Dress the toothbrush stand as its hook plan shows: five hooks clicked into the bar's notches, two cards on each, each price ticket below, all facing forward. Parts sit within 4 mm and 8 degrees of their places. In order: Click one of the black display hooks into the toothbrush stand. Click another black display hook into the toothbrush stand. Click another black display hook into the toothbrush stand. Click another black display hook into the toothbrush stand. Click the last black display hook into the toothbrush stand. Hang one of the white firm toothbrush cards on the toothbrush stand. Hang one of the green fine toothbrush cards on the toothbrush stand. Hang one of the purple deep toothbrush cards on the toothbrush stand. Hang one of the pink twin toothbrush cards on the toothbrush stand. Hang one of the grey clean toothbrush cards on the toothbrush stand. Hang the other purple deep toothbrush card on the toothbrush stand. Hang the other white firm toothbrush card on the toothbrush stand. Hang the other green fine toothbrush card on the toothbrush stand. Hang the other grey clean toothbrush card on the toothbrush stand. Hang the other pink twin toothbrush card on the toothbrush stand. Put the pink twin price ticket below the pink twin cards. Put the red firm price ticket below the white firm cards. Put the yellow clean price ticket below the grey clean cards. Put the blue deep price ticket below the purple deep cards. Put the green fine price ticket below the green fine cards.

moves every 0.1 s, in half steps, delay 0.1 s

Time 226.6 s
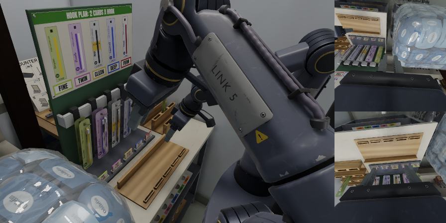C532 R514623405468593517450499413080e598531377 L488561333465592520450500414017e544544261

R524504526502502500500
hold
hold
hold
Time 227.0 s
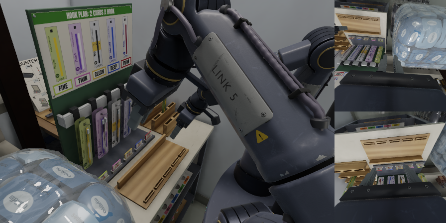C532 R518624410468593518450500414080e602530382 L488561333465592520450500414017e544544261

hold
hold
hold
hold
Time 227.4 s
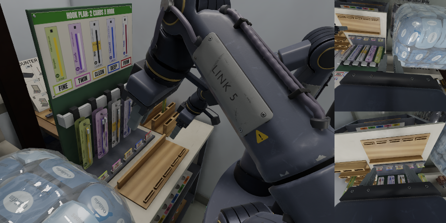C532 R518624410468593519450500414080e602530381 L488561333465592520450500414017e544544261

hold
hold
hold
hold
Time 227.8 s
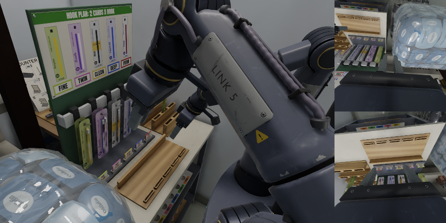C532 R518624410468593519450500414080e602530381 L488561333465592520450500414017e544544261

done
